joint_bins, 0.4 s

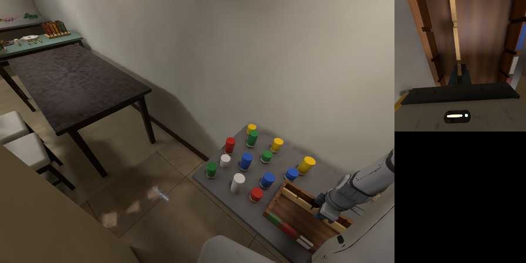R joints 23 34 129 -1 16 86, 425 -155 52, 0 0 -100, -95 31 0, 5. Torso joints 539. Base. Camera -3 185 773, 64 30 -71, 42 -91 0

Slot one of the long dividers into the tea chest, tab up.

128 139 127 127 118 129 0 128 128 128 128
